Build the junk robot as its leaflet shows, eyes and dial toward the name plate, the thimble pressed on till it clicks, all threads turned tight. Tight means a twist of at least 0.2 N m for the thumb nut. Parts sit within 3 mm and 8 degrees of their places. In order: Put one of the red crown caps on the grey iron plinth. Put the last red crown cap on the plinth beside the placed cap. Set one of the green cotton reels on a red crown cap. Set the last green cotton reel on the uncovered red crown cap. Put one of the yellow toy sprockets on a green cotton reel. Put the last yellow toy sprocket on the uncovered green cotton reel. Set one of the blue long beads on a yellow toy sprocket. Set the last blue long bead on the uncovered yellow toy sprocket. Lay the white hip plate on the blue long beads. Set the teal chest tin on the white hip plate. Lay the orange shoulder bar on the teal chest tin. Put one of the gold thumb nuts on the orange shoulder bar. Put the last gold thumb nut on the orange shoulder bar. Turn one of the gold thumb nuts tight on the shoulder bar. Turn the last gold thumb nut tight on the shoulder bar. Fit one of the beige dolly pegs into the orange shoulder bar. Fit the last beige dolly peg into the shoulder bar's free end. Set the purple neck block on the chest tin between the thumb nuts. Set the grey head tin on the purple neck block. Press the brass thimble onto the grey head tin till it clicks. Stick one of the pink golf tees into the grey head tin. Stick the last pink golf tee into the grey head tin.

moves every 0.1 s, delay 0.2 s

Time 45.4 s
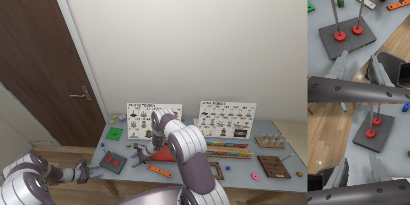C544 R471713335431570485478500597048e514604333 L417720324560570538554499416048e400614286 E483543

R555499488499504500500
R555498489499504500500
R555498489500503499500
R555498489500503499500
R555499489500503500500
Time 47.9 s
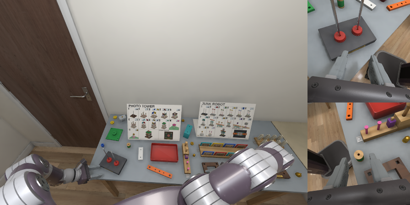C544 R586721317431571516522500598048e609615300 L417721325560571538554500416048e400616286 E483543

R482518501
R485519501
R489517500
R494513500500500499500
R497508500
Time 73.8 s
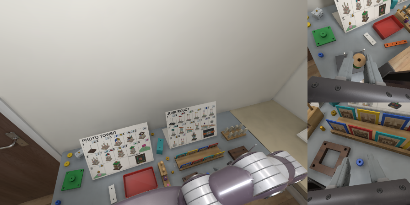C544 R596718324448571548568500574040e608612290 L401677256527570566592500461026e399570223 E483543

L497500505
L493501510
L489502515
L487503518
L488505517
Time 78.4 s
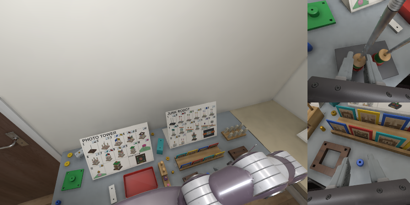C544 R596718324448571548568500574040e609612290 L394724266527571565592500461026e384615229 E483543

hold
hold
L500500500500500500514
hold
hold
hold
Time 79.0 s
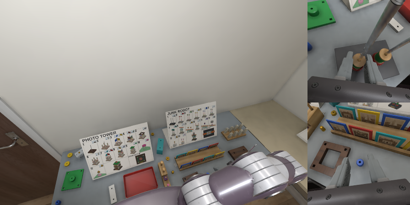C544 R596718324448571548568500574040e608612290 L394725266527571565592500461040e384615229 E483543

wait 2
L499493500
L499485500
L499475499
L498466497
L496457493
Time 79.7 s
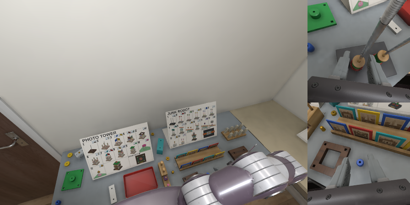C544 R596718324448571548568500574040e609612290 L394720266527571565592500461040e384612229 E483543

L495452490
L494450489
L493449490
L489450495498499501500
L486455502494497502500
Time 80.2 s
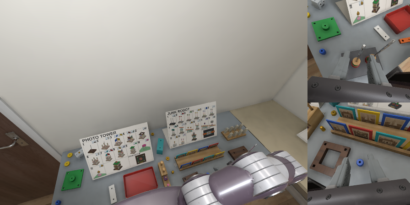C544 R596718324448571548568500574040e608612290 L392696262526571565592501462040e388590227 E483543

L481472516487494504500
L477491530481492506500
L476507537479491506500
L477519539479490506500
L479525539481490505500
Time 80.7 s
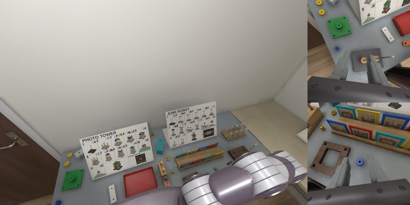C544 R596718324448571548568500573040e608612291 L382681269515586549596500471040e397568238 E483543

L480526539484490504500
L481526539487491503500
L482526540491491503500
L482526542496491502500
L482526544500490501500
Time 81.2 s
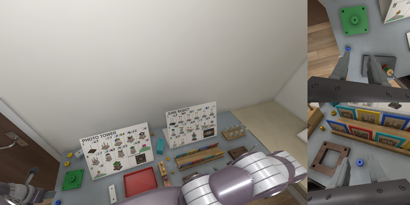C544 R596718324448571548568500574040e608612290 L372694290503597522599499489040e393573265 E483543

L482525544504490501500
L482525545508491501500
L482525546512491501500
R500499499 L482525547516490502500
L481524547519490503500
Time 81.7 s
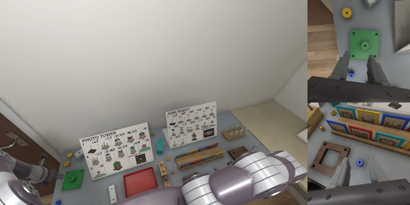C544 R596718324448571548568500574040e608612290 L363708314499596527600500506040e389589281 E483543

L481523547521491504500
L481522547522491505500
L481521545521491505500
L484518536517492505500
L488513526513494504500
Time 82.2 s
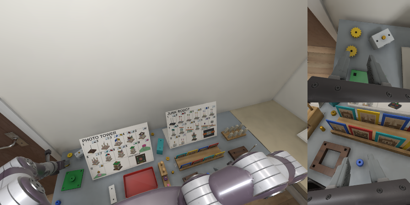C544 R596718324448571548568500574040e609612290 L353721340487581557597500523040e392614283 E483543

L494506513508497503500e505521500
hold
L499500499
hold
hold
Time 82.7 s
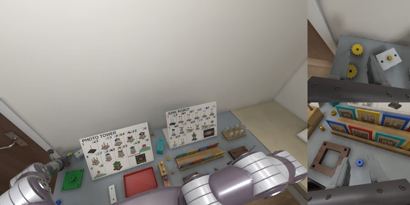C544 R596718324448571548568500574040e608611290 L349725349479571567596500530040e395630284 E483543

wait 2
L500499499
L501499498
hold
L500499499
hold
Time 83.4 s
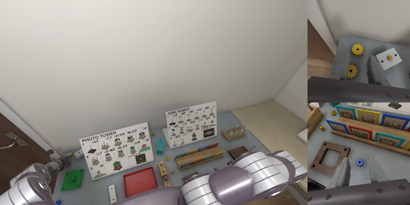C544 R596718324448571548568500574040e608611290 L349725349479571567596501530040e395630283 E483543

hold
L497503505
L495506512
L492509518
L490511520
L492513517
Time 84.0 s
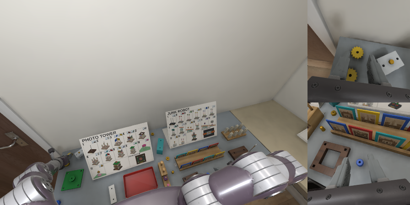C544 R596718324448571548568500574040e608611290 L348727353479571568596500529040e395633285 E483543

L494514512
L497511506500499500500
L498508501
hold
hold
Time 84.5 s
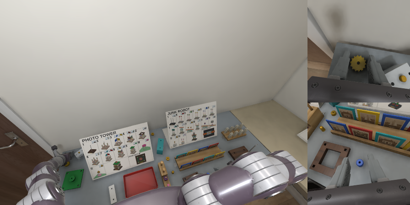C544 R596718323448571548568500574040e609611290 L345734360479571567595500530040e395645288 E483543

L500499500
hold
L500499499500500500486
hold
hold
hold
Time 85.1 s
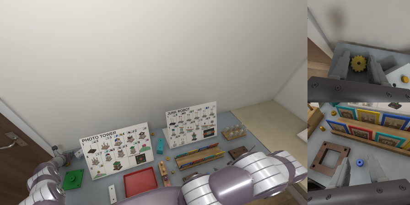C544 R596718323448571548568500574040e608611290 L345734360479571567595500530034e395646288 E483543

hold
L500500499501500500491
hold
L500500499500500500500
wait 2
L501493497
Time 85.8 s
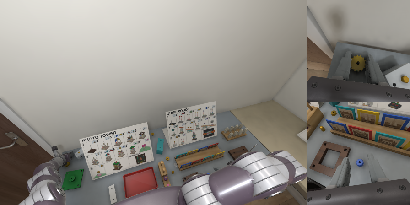C544 R596718324448571548568500574040e608611290 L345734360479571567595500530033e395647288 E483543

L502485493500501500500
L507478480500503500500
L514476465500506499500
L518474457500507499500
L518475455500507499500
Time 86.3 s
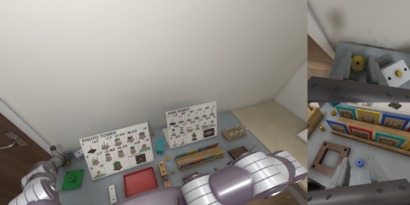C544 R596718323448571548568500574040e609611290 L346730356479571568596501529033e394638286 E483543

L518476455500507499500
L518476455500507499500
L518476456500508499500
L519477456500508499500
L518477455500507499500
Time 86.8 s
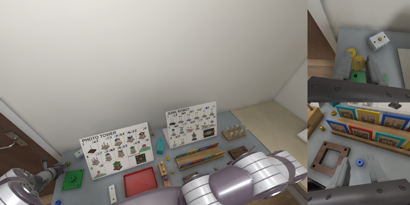C544 R596718324448571548568500574040e608611290 L355716332487571570598501517033e392616274 E483543

L518476455500507499500
L518476456500508499500
L518476456500508499500
L518476456500507499500
L517477455500507499500
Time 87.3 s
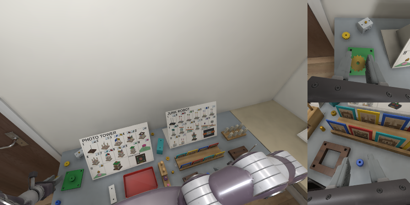C544 R596718324448571548568500574040e608611290 L365704308496571571600501504033e392600259 E483543

L517477455500508499500
L517477456500508499500
L518476456500507499500
L518476456500507500500
L517477456500508500500
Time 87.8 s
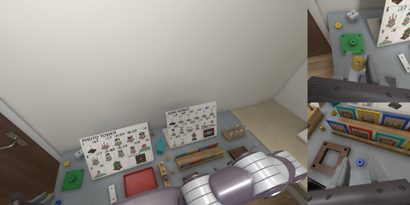C544 R596718324448571548568500574040e608611290 L375692284505571570600501492033e395586242 E483543

L516478457500508499500
L513482465500506498500
L510487475500504499500
Re499500500 L505493487e500493491
L501498496
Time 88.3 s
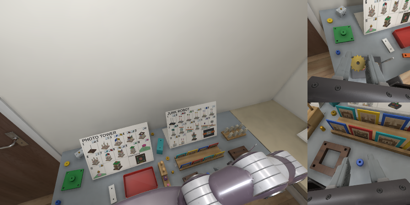C544 R596718324448571548568500574040e608611290 L384680262513570570598501481033e401576228 E483543

L499500499499501500500
hold
hold
hold
hold
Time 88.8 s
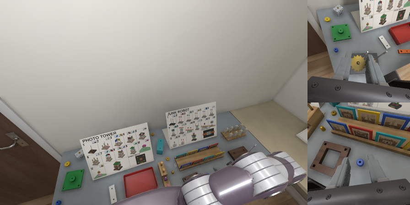C544 R596719324448571548568500574040e608613290 L386680258515571569598500478033e401575226 E483543

L499500501
hold
L499500501
hold
hold
L503501503
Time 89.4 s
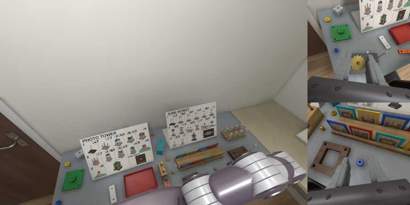C544 R596719324448571548568500574040e608613290 L386680258515571569598500478033e401575226 E483543

L507502507
L510502511
L512502513
L513503513
L513504512
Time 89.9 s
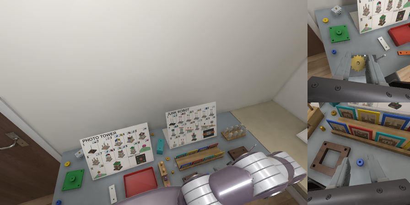C544 R596719324448571548568500574040e608613290 L389681262515571569598500478033e401575227 E483543

L510506510
L506507507500500499500
L503507504
L500505501
L499502500
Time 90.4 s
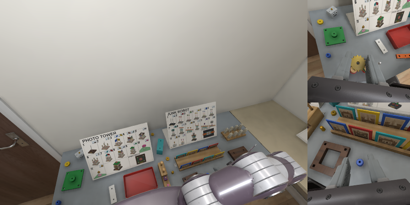C544 R596719324448571548568500574040e608613290 L394684267515571569598500478033e402576230 E483543

hold
L500500500
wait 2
L500503500
L500505501
L500506501
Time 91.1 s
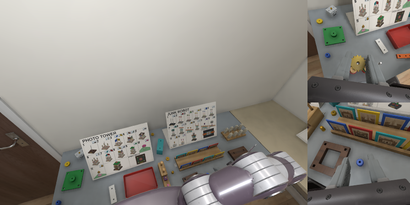C544 R596719324448571548568500574040e608613290 L394685267515571569598500478033e401577231 E483543

L500506500
hold
hold
hold
L500503501
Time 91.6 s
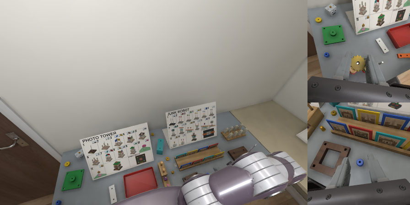C544 R596719324448571548568500574040e608613290 L395687267515571569598500478033e400580230 E483543

L500506502
L500506502
L500505502
L499504500
L499503499
L499502498
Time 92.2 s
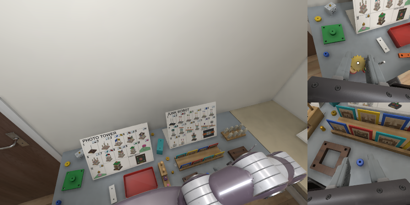C544 R596719324448571548568500574040e608613291 L395690268515571569598500478033e399582231 E483543

L499501498
L500502500
L500502501
L500501501
hold
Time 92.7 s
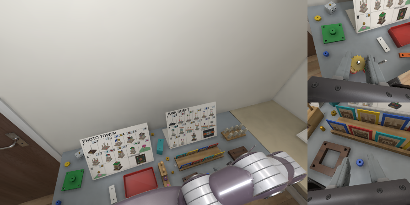C544 R596719324448571548568500574040e608613290 L394691267515571569598500478033e399583230 E483543

hold
L500509501
L500520501
L500530500
L500536500
L500538500
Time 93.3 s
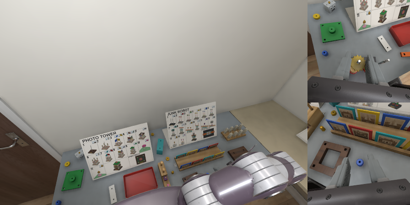C544 R596719324448571548568500574040e608613290 L394695267515571569598500478033e397587230 E483543

L500538500
L500533500
L500525500
L500516500
L500508500
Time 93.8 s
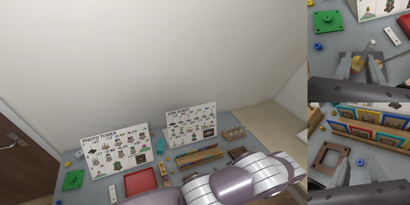C544 R596719324448571548568500574040e608613290 L394715267516570569598500478033e393606229 E483543

L500503500
hold
hold
L500500500500500500513
hold
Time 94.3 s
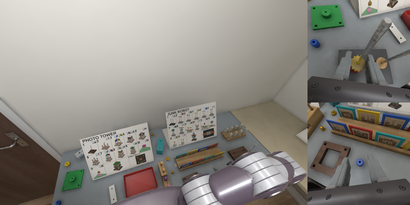C544 R596719324448571548568500574040e608613290 L394719267515571569598500478033e392610228 E483543

hold
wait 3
L499493500500500500507
L499483499
L499468498
L498455496
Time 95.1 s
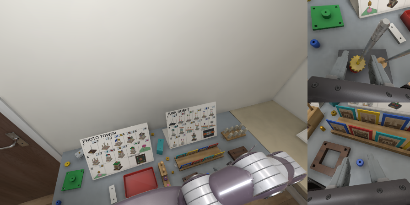C544 R596719324448571548568500574040e608613290 L394718267515571569598500478054e392609228 E483543

L497448495
L496446495
L495446497
L493449501501499499500
L489462515501497499500
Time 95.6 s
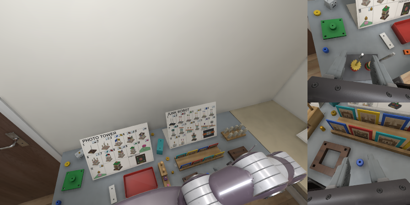C544 R596719324448571548568500574040e608613290 L393695265514571569598501479053e397587228 E483543

L485480530501494499500
L484504539500493499500
L484523541500493500500
L482531541501493500500
L479531541501493500500
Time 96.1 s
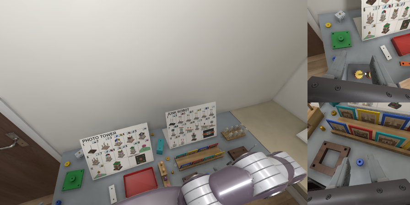C544 R596719324448571548568500574040e608613290 L387680275510571569599500486053e402574237 E483543

L477529540500493501500
L475527540500494501500
L474525540500494501500
L472524541500494501500
L470523541500494501500
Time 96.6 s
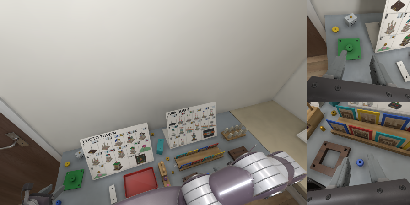C544 R596719324448571548568500574040e608613290 L376696298502571571600499497053e395590252 E483543

L469523540500494501500
L470524539500495501500
L471526538500495501500
L472530536501495501500
L475534531501495501500
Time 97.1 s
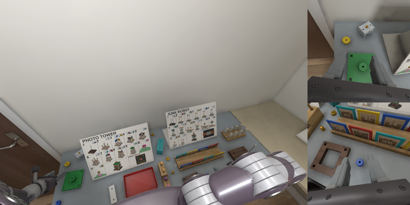C544 R596719324448571548568500574040e608613290 L361709319496571570600500506053e390606267 E483543

L483532521
L491526511500498501500
L496514504
hold
L500500499
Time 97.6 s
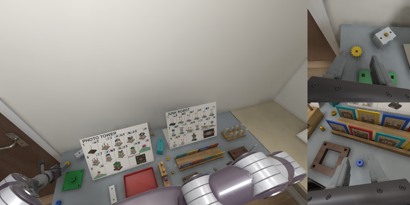C544 R596719323448571548568500574040e609613290 L350725333492571570599500512053e388626274 E483543

hold
hold
hold
L499503506
L497507512
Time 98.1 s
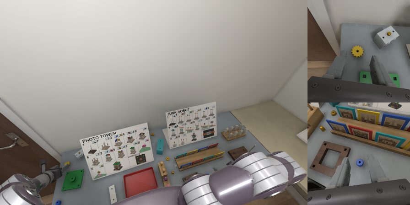C544 R596719324448571548568500574040e608613290 L350726334491571570599500513053e388628274 E483543

L496511516
L495513518
L496514516
L497514511
L498511506
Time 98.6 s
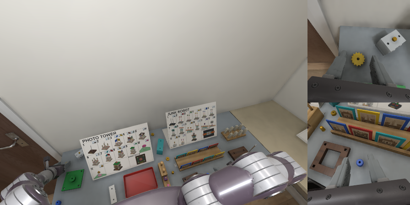C544 R596719324448571548568500574040e608613290 L348731341491571570599500512053e389635278 E483543

L499508502
hold
hold
hold
hold
